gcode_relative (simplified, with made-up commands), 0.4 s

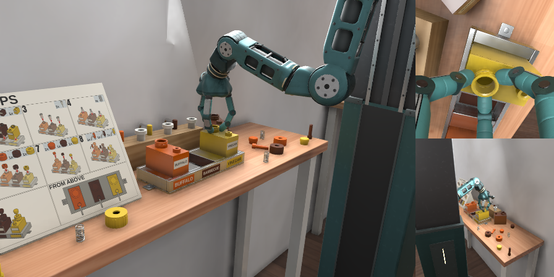R 205 -339 102, -2 0 -100, -6 100 1, 26, tips 0 -23 152, 20 11 152, -16 9 151. Base. Camera 826 513 397, -55 -78 -30, -82 57 4

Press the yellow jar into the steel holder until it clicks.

G91 G1 X0.3 Y-0.3 Z0.6 A-0.2 B-0.2 C0.0 S36.0
M100 (thumb) 0.0 -6.7 0.5
M100 (index) 6.3 3.3 -0.9
M100 (middle) -8.8 5.0 -0.2
